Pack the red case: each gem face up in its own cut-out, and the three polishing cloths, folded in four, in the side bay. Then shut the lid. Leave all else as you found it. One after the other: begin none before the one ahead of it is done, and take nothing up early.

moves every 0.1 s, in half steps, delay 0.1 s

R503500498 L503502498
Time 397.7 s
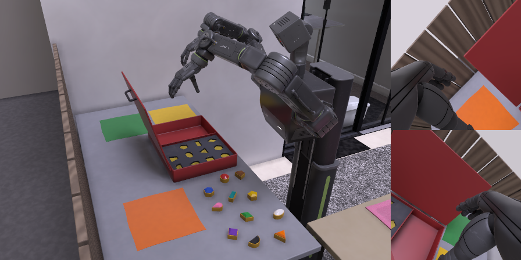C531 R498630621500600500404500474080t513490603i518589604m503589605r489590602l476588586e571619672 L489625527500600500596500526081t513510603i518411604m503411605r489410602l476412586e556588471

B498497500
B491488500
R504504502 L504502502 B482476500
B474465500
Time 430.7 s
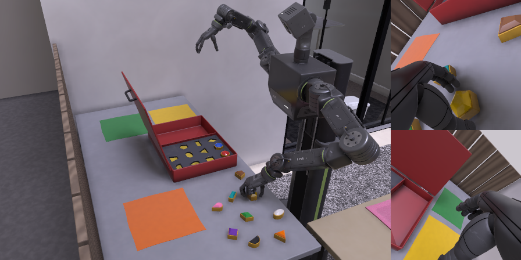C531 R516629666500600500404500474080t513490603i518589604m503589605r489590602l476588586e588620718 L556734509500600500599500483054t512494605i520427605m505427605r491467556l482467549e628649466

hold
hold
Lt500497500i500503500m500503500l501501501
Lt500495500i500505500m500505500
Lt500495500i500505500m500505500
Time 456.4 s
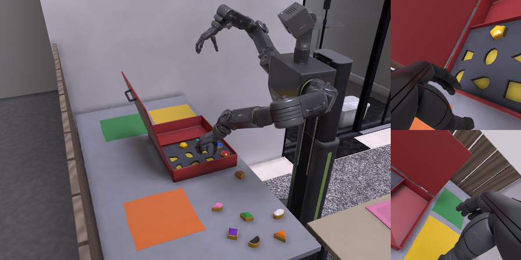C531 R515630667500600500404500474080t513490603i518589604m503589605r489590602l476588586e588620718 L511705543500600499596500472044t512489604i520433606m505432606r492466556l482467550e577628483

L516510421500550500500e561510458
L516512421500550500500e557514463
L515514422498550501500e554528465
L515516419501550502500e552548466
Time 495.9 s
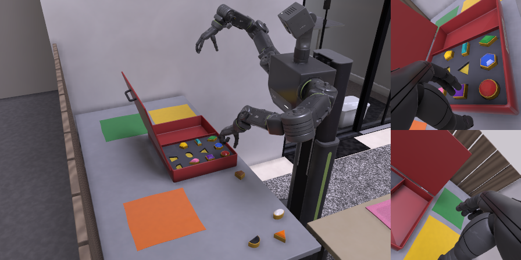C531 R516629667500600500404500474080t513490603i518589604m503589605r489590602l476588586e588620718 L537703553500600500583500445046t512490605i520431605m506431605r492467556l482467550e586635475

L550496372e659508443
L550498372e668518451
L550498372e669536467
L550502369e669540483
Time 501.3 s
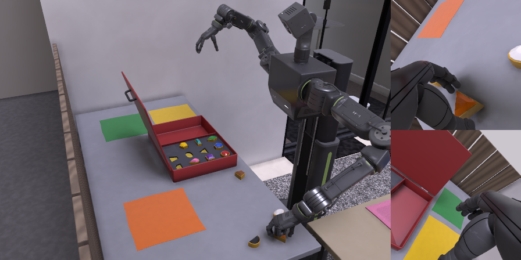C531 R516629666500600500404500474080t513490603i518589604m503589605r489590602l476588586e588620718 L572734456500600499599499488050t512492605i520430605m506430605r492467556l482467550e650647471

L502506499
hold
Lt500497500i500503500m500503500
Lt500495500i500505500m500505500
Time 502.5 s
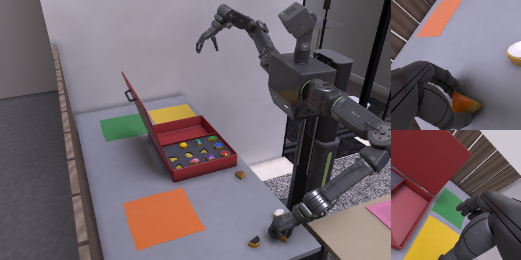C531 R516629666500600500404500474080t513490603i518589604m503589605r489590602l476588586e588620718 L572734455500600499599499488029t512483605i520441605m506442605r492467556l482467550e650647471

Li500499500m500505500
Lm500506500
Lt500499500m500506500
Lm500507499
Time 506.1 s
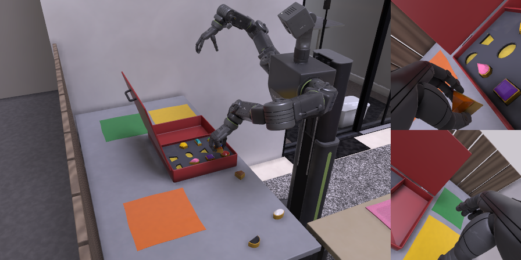C531 R515630667500600500404500474080t513490603i518589604m503589605r489590602l476588586e588620718 L519703554500600500595499532024t512482604i521443605m505449606r491464547l482465542e563629495

L443530612501490502500e421466645
L445540608501492502500
L449552600
L455564588
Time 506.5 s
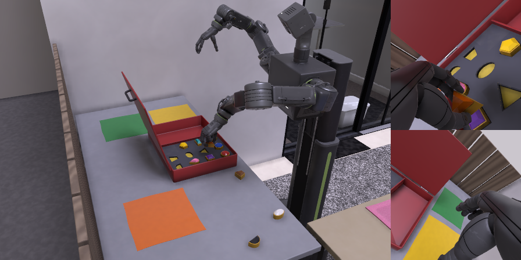C531 R515630667500600500404500474080t513490603i518589604m503589605r489590602l476588586e588620718 L511708571500600500593500537024t512482604i521443605m505449606r491464547l482465542e552627517

L467572567
L480570544e479554555
L492552523
hold
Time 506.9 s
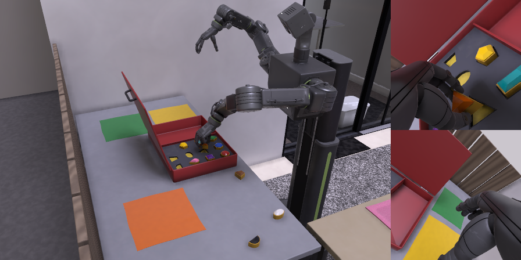C531 R515630667500600500404500474080t513490603i518589604m503589605r489590602l476588586e588620718 L506718580500600500593500537024t512482604i521443605m505449606r491464547l482465542e548635527

L501514502
Lt499490498i498505499m500505498
hold
hold
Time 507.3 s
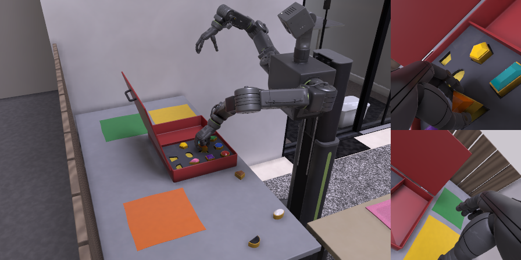C531 R515630667500600500404500474080t513490603i518589604m503589605r489590602l476588586e588620718 L506720580500600501593500537024t512482604i520442605m505449606r491464547l482465542e547636527

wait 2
L503498498
hold
L502498496
hold
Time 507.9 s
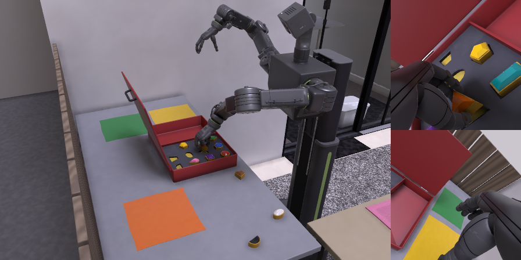C531 R515630667500600500404500474080t513490603i518589604m503589605r489590602l476588586e588620718 L506720580500600501593500537024t512482604i520442605m505449606r491464547l482465542e547636527

L503500498
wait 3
L503504500
L504508499500502500500
L507512500500504500500
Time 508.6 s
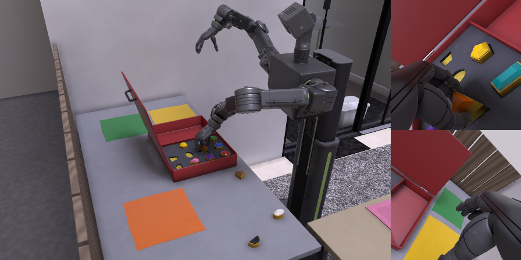C531 R515630667500600500404500474080t513490603i518589604m503589605r489590602l476588586e588620718 L506720580500600501593500537024t512482604i520442605m505449606r491464547l482465542e547636527

L507512500
L506512501
L504510499
L503510500
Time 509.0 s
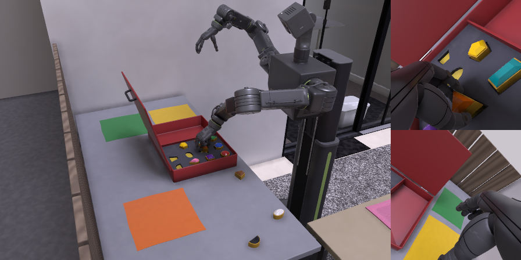C531 R515630667500600500404500474080t513490603i518589604m503589605r489590602l476588586e588620718 L507721580500600501594500535024t512482604i520442605m505449606r491464547l482465542e547637527

L502510499
L502510499
hold
hold
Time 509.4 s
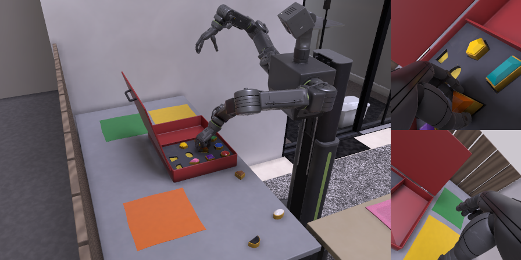C531 R515630667500600500404500474080t513490603i518589604m503589605r489590602l476588586e588620718 L507723580500600501594500535024t512482604i520442605m505449606r491464547l482465542e547638527

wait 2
Lt499494499i499503499m500503499
L502498499t500499500i500501500m500501500
Lt500501500i500499500m500499500
Lt500501500i500498500m500498500
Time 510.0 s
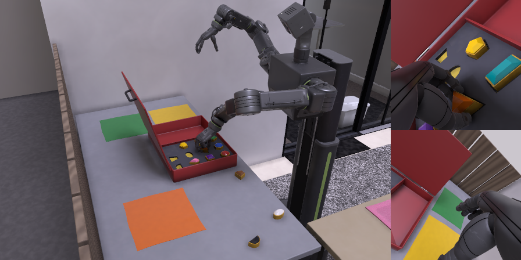C531 R515630667500600500404500474080t513490603i518589604m503589605r489590602l476588586e588620718 L507723580500600501594500535026t512483604i521442605m504448606r491464547l482465542e547638527

Lt500502500i500498500m500498500
Lt500503500i500497500m500497500
Lt500507500i499493500m500489499r500500501l500501502
Lt500508500i499490500m501484499r500501503
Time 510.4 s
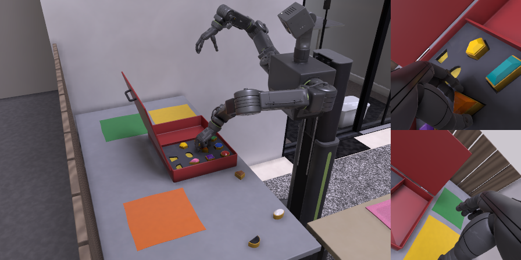C531 R515630667500600500404500474080t513490603i518589604m503589605r489590602l476588586e588620718 L507723580500600501594500535032t512486604i521438605m504445606r491464547l482465542e547638527

Lt500504500i499494500m501488500r501503504l501502505
Lt501500500i500498500r500501505l500500503
L503498498m500499500l500500502
L506480495r500500502l500500501
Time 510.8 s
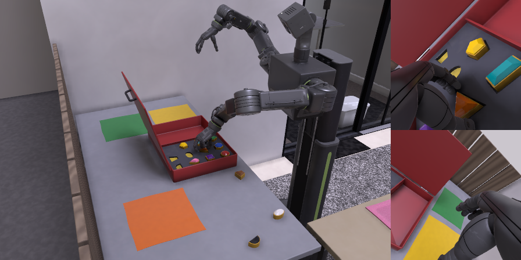C531 R515630667500600500404500474080t513490603i518589604m503589605r489590602l476588586e588620718 L507723580500600501594500535047t512491604i520431605m505431606r492466552l482466547e547638527

L512458489r500500502l500500501
L521434472l500500501e514446465
L536422454r500500502l500500501e524430445
L549424432l501500501e534430428
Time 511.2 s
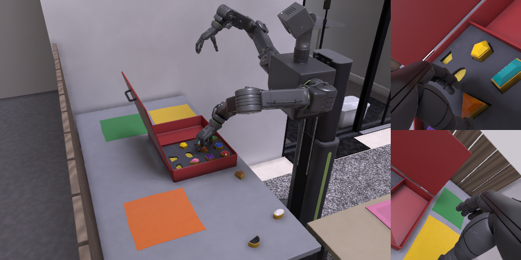C531 R515630667500600500404500474080t513490603i518589604m503589605r489590602l476588586e588620718 L508716578500600501594500535046t513490605i520431605m505431605r491466554l481466548e549632523

L563432417500502500500e546432411
L569446405499508498500l501500501e557442398
L574458398499518498500e570450389
L576470394499528498500e584460381
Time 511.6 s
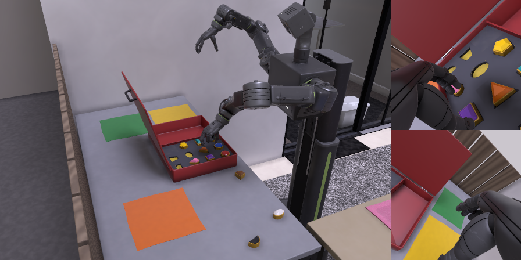C531 R515630667500600500404500474080t513490603i518589604m503589605r489590602l476588586e588620718 L517706566499600501594500534046t513490605i520431605m505431605r492466555l482466549e556623508

L579478395499536498500t500498500i500501500m500501500l500501501
L580486396499542498500t500499500e618496363
L578492400499546498500e636524360
L574498405499548498500e652546363
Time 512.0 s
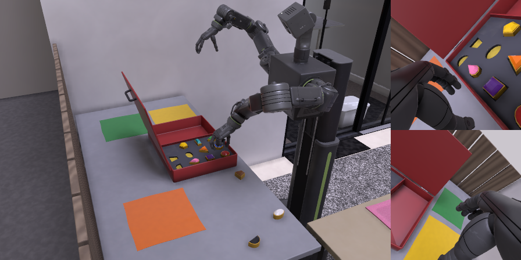C531 R515630667500600500404500474080t513490603i518589604m503589605r489590602l476588586e588620718 L528702550500600500599500516045t513489605i520432605m505432605r492466555l482467550e573621488

L570502409500548500500e667556377
L566506414500548500500e674568399
L563508417500548500500e678568421
L560510419500548500500e678568441
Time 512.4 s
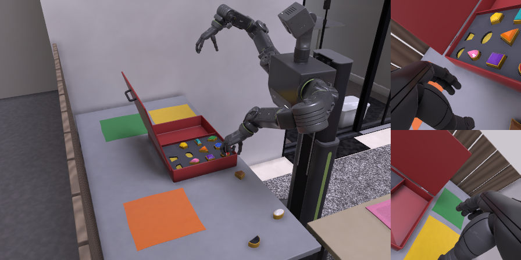C531 R516629667500600500404500474080t513490603i518589604m503589605r489590602l476588586e588620718 L537702538500600500600500493045t513489605i520432605m505432605r492466555l482467550e591627474

L561512421500550500500e672564463
L559514422500550500500e665564481
L558514420500550500500e652558495
L558518420500548500500
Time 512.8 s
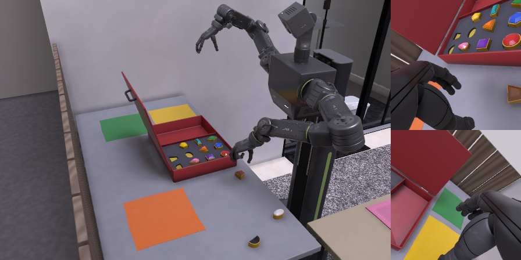C531 R516629667500600500404500474080t513490603i518589604m503589605r489590602l476588586e588620718 L547703524501600500594499465045t513489605i520432605m505432605r492466555l482467550e624640466

L557518418500548500500
L558522417500550500500
L562524415500550500500
L565528413501550502500
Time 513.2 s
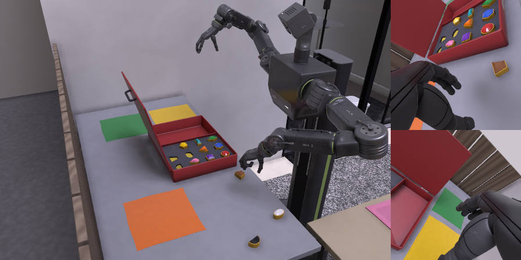C531 R516629667500600500404500474080t513490603i518589604m503589605r489590602l476588586e588620718 L556706512501600500582499443045t513489605i520432605m505432605r492466555l482467550e641646468

L568534407501550502500
L570542406500548500500
L570550403500544500500
L567560409499536498500e523494508
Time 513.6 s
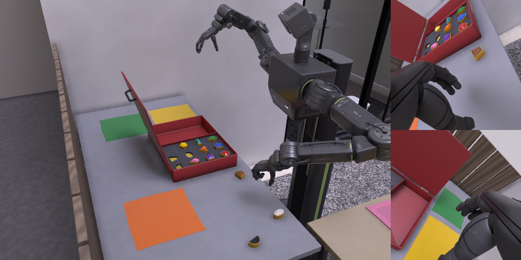C531 R516629667500600500404500474080t513490603i518589604m503589605r489590602l476588586e588620718 L566710498499600500565501424045t513489605i520432605m505432605r492466555l482467550e651649472

L562568415499526498500
L550572433
L534570452e488488494
L520552473e485492493
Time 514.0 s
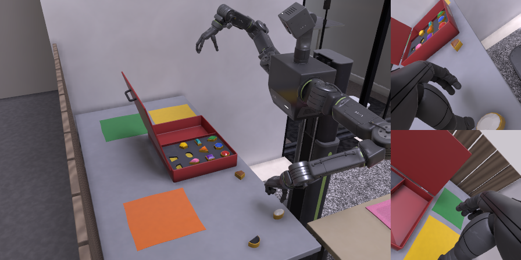C531 R516629666500600500404500474080t513490603i518589604m503589605r489590602l476588586e588620718 L575720485499600501555501416045t513489605i520432605m505432605r492466555l482467550e652648472

L511532487e488490494
hold
hold
hold
